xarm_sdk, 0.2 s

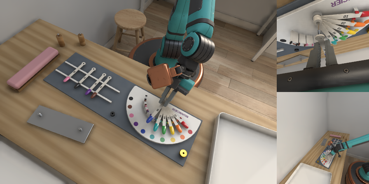R 608 -25 85, 52 -27 -81, 46 89 0, 11. Camera 959 -97 653, -55 -5 -84, -20 98 7
arm.set_servo_cartesian([608.2, -25.2, 84.8, 179.8, 35.6, 152.5])
arm.set_gripper_position(86)

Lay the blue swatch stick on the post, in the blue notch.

arm.set_servo_cartesian([608.2, -25.8, 78.3, 179.8, 35.6, 152.5])
arm.set_gripper_position(55)
